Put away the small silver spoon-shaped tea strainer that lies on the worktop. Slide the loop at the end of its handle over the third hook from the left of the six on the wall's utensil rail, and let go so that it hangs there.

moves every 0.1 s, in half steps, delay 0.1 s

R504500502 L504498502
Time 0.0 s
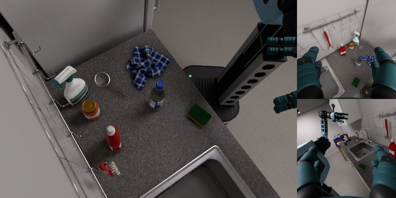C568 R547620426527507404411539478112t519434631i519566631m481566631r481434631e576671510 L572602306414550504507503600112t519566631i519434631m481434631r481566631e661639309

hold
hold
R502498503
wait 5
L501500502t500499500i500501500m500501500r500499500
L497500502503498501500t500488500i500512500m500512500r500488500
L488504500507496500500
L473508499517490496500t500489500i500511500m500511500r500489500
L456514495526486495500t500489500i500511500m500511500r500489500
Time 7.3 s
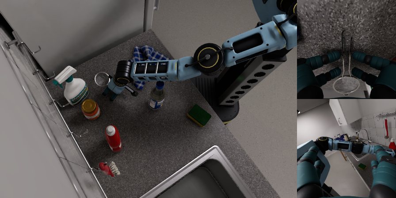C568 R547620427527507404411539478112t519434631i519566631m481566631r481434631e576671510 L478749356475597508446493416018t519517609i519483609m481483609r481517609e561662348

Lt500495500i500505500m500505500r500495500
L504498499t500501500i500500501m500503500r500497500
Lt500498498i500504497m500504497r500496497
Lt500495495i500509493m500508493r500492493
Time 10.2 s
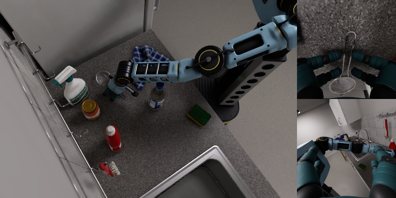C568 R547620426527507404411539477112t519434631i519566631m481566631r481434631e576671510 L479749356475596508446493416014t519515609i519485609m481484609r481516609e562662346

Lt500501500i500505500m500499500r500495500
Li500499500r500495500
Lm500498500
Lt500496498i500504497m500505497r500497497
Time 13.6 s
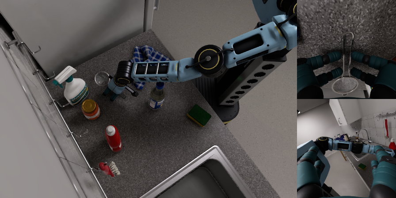C568 R547620426527507404411539477112t519434631i519566631m481566631r481434631e576671510 L479749356475596508446493416012t519513609i519485608m481486609r481514609e562662346

Li500502500r500501500
Lt500498499i500503498m500504497r500497498
Lr500497498
hold
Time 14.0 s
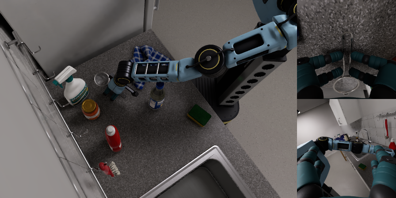C568 R547620426527507404411539477112t519434631i519566631m481566631r481434631e576671510 L479749356475596508446493416010t519513608i519487608m481487608r481512608e562662346

hold
Lt500498499m500503499r500497498
Li500502499m500504498r500496497
Lm500505498
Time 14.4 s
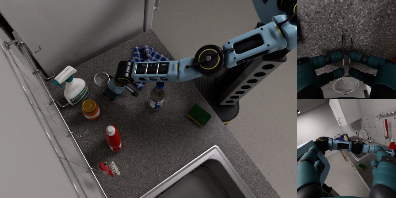C568 R547620426527507404411539477112t519434631i519566631m481566631r481434631e576671510 L479748356475596508446493416007t519512608i519488607m481489608r481512608e562662346

Lt500497498i500503498m500505497r500495496
Lt500496498i500504499m500507497r500494496
Li500504498m500507496r500493496
Lt500495497i500505498m500508495r500493495
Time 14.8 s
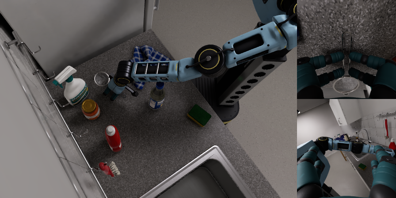C568 R547620426527507404411539477112t519434631i519566631m481566631r481434631e576671510 L479748356475596508446493416007t519512608i519488607m481489608r481512608e562662346

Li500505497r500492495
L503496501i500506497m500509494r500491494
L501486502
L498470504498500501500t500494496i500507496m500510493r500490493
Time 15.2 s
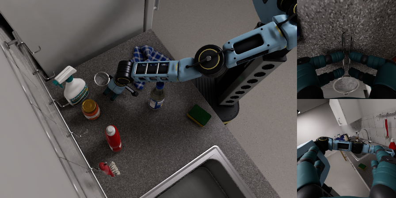C568 R547620426527507404411539477112t519434631i519566631m481566631r481434631e576671510 L478748356475596508446493416007t519511608i519488607m481489608r481511609e562662346

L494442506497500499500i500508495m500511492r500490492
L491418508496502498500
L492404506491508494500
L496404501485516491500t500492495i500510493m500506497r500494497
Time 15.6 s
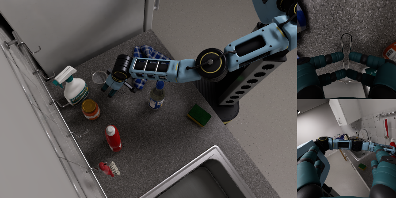C568 R547620426527507404411539477112t519434631i519566631m481566631r481434631e576671510 L477737357476597506444491417007t519511608i519488608m481495604r481506604e561657340

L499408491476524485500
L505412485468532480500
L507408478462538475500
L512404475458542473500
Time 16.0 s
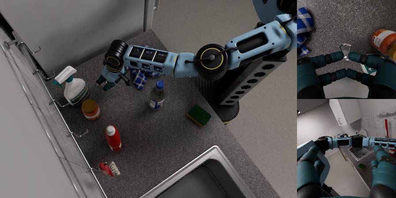C568 R547620426527507404411539477112t519434631i519566631m481566631r481434631e576671510 L477723354485599493431485429007t519510608i519488609m481494606r481506605e558650341

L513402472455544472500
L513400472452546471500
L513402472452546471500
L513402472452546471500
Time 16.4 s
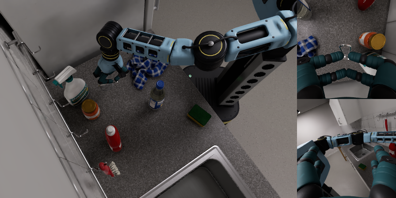C568 R547620426527507404411539477112t519434631i519566631m481566631r481434631e576671510 L478709350495596474415482450007t519510608i519488609m481494606r481506605e555644344

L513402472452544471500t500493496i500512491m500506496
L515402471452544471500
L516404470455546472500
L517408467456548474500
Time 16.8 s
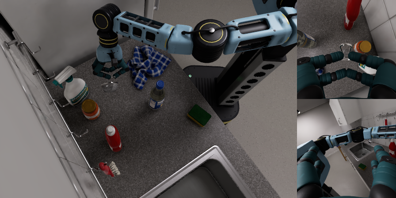C568 R547620426527507404411539477112t519434631i519566631m481566631r481434631e576671510 L480693345500587450403487478006t519510609i519488609m481495606r481506606e552636347

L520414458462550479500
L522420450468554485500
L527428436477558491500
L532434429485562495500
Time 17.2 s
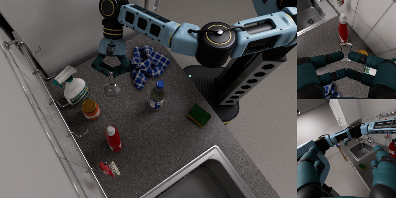C568 R547620427527507404411539477112t519434631i519566631m481566631r481434631e576671510 L482677336489574434401497514006t519510609i519488609m481495606r481506606e556628335

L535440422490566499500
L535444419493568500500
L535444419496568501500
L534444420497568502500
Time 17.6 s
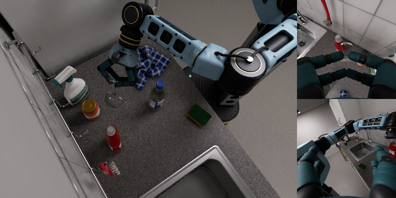C568 R547620426527507404411539477112t519434631i519566631m481566631r481434631e576671510 L487667323464571439414499550006t519510609i519488609m481495606r481506606e571623314

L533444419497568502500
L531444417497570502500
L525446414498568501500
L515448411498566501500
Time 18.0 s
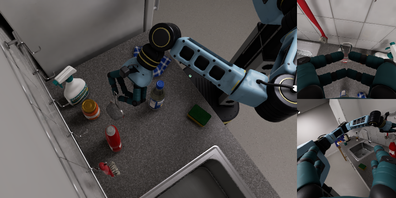C568 R547620426527507404411539477112t519434631i519566631m481566631r481434631e576671510 L491659310443570457440500580006t519510609i519488609m481495606r481506606e592623299

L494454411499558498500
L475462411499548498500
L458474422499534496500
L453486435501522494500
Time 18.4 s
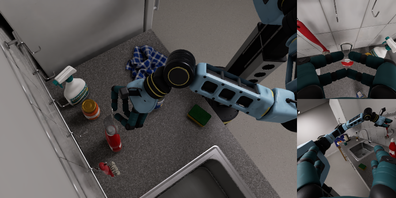C568 R547620426527507404411539478112t519434631i519566631m481566631r481434631e576671510 L489652295434571475465500594006t519510609i519488609m481495606r481506606e600624296

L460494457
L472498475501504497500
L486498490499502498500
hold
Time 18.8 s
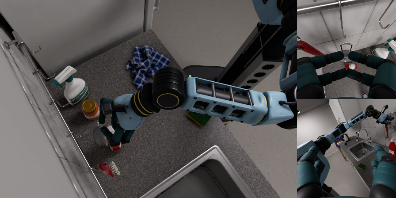C568 R546620426527507404411539478112t519434631i519566631m481566631r481434631e576671510 L483652289435573479470500595006t519510609i519488609m481495606r481506606e595623298

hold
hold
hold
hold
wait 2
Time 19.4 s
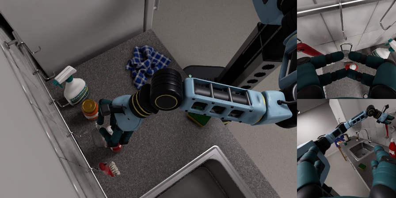C568 R547620426527507404411539478112t519434631i519566631m481566631r481434631e576671510 L482652289435573479470501595006t519510609i519488609m481495606r481506606e594623298

L503498505
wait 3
L501500502500498500500
L499504503500496500500
L495508503500492500500
L492510503500490500500
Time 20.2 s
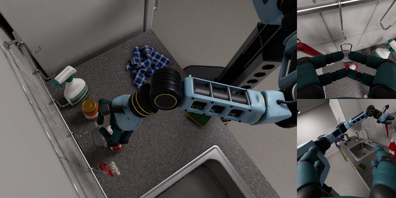C568 R547620426527507404411539478112t519434631i519566631m481566631r481434631e576671510 L482653289435573478469501595006t519510609i519488609m481495606r481506606e594623299

L491512504500486500500e478492510
L488512503500484500500
L487510502498484501500
L488512500498484501500
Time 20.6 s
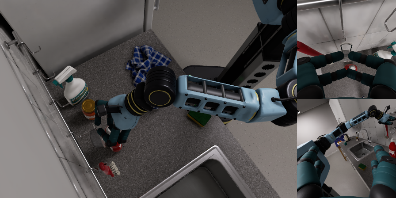C568 R547620426527507404411539478112t519434631i519566631m481566631r481434631e576671510 L480655289437573474462500592006t519510609i519488609m481495606r481506606e590622300

L487508499498486501500
L488508496500488500500
L487504494
L487504494
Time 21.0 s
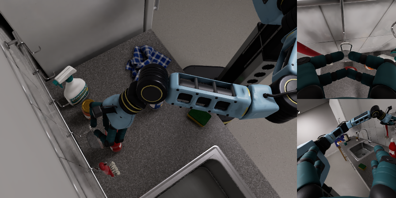C568 R547620426527507404411539478112t519434631i519566631m481566631r481434631e576671510 L477657288439573469455501589006t519510609i519488609m481495606r481506606e587622302

L488502493
L488502493
L491502494
L489504495
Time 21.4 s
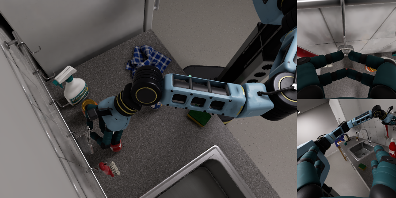C568 R547620426527507404411539478112t519434631i519566631m481566631r481434631e576671510 L475658287440573468454501589006t519510609i519488609m481495606r481506606e585622303

L491508497
L492512496
L492514496
L492518496
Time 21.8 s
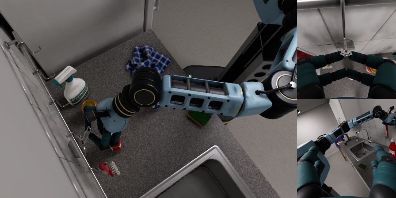C568 R547620426527507404411539477112t519434631i519566631m481566631r481434631e576671510 L474659286439573468454501589006t519510609i519488609m481495606r481506606e584622304

L496516498
L499516498
L499516498
L499512498
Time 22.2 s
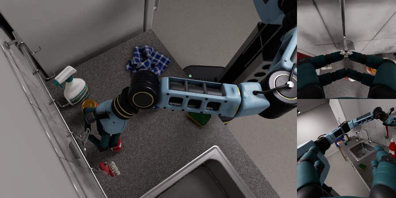C568 R547620426527507404411539477112t519434631i519566631m481566631r481434631e576671510 L473661286439573468454501589006t519510609i519488608m481495606r481506606e583623304

L500506500
L503502501
hold
Lt500495497i500510492m500504497r500496497
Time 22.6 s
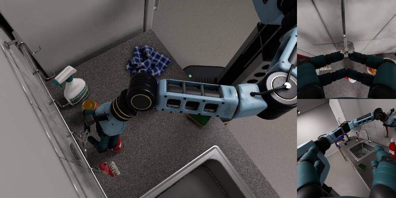C568 R547620426527507404411539478112t519434631i519566631m481566631r481434631e576671510 L473663285440573468454501589006t519510609i519488608m481495606r481506606e583623304

L502498503t500497499i500507495m500501500r500499500
Lt500498499i500506495m500500501r500500501
hold
Li500505496m500501499r500499499
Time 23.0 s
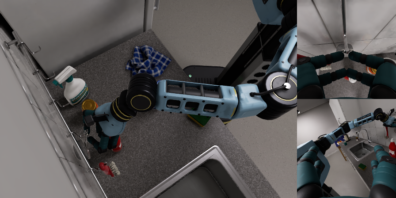C568 R547620426527507404411539478112t519434631i519566631m481566631r481434631e576671510 L473664285440573468454501589006t519511610i519488608m481494607r481507607e583623304

Lt500497498i500506496m500502498
Lt500495497i500507495m500504497r500497497
L508498504t500495496m500504497r500496497
L510498508t500494495i500509493m500505496r500495496
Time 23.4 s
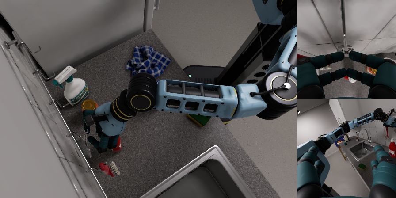C568 R547620426527507404411539478112t519434631i519566631m481566631r481434631e576671510 L473664285440573468454501589006t519511610i519489608m481494607r481507606e583623304

L513498508
L517498511t500492495i500510493m500506496r500494496
L519494511501500497500
L520490513502500496500
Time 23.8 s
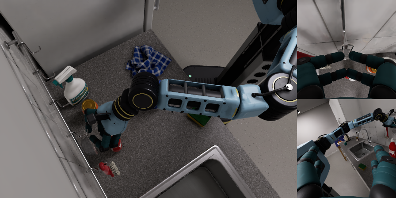C568 R547620426527507404411539478112t519434631i519566631m481566631r481434631e576671510 L475664286440573468454501589006t519511610i519489608m481495606r481506606e585623303

L520484513503500493500
L519478511504500492500t500492493i500511492m500507495r500493495
L515474509505500489500t500491493
L512472507505500489500
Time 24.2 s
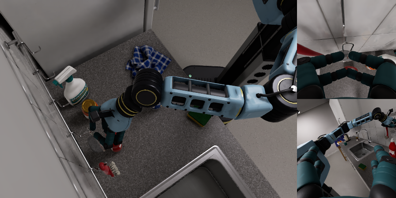C568 R547620426527507404411539478112t519434631i519566631m481566631r481434631e576671510 L477662288442576470454501589006t519511610i519489608m481495606r481506606e586622302

L509472506505500489500
L506474506504500492500
L504476502503500493500
L504482502
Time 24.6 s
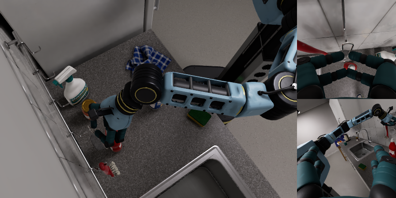C568 R547620426527507404411539478112t519434631i519566631m481566631r481434631e576671510 L478658289446579472454501589006t519511610i519489608m481495606r481506606e585621303

L503488501501500497500
hold
hold
hold
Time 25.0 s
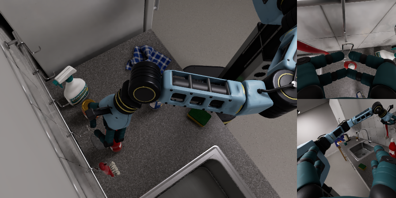C568 R547620426527507404411539478112t519434631i519566631m481566631r481434631e576671510 L478656288448581472454501589006t519511610i519489608m481495606r481506606e584620304

L501496502
L498494501
L496494498
L495496496
L492498496
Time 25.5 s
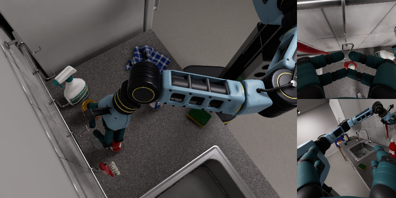C568 R547620426527507404411539478112t519434631i519566631m481566631r481434631e576671510 L478656288448581472454501589006t519511610i519489608m481495606r481506606e583620304

L492502496i500511493
L492506496499500503500
L492510496498500504500
L492516496497500507500
